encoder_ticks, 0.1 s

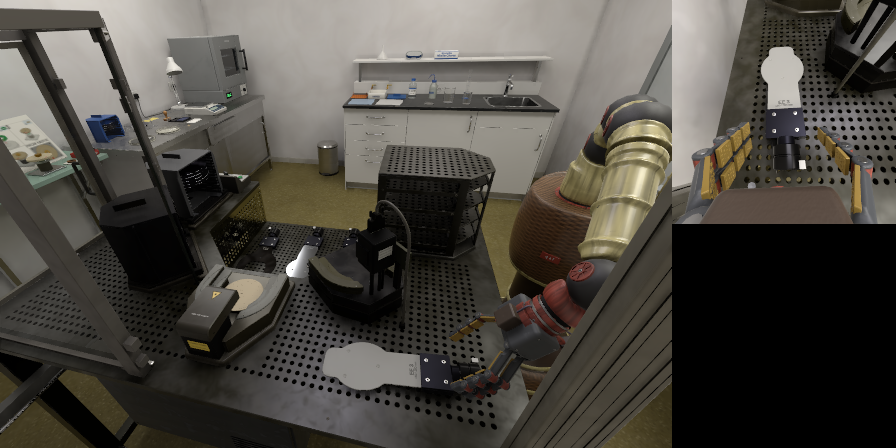R joints -9 55 18 42 -38 55 83, 923 8 315, 34 -45 -82, -81 -59 0, 104. Torso joints 254. Base. Camera 1326 110 882, -55 -62 -55, -73 68 -4
1941,2672,2248,2521,1617,2673,2989,104,254,0,0,2048

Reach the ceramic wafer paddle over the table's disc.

1952,2697,2245,2506,1614,2657,2981,104,254,0,0,2048
